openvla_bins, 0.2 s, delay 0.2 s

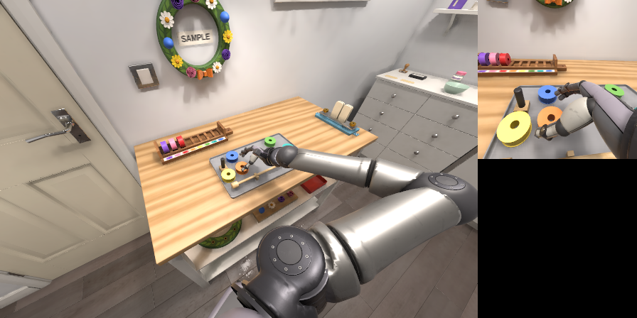R 17 9 636, -69 52 50, -2 -71 70, 67, tips 13 -1 105, 20 79 105, 5 79 105, -8 34 55. Base. Head -50 45. Camera 517, 0 -70 -71

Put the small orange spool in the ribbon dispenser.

127 128 129 128 128 128 213 128 128 128 128 128 128 128 128 128 128 128 128 128 128 128 128 128
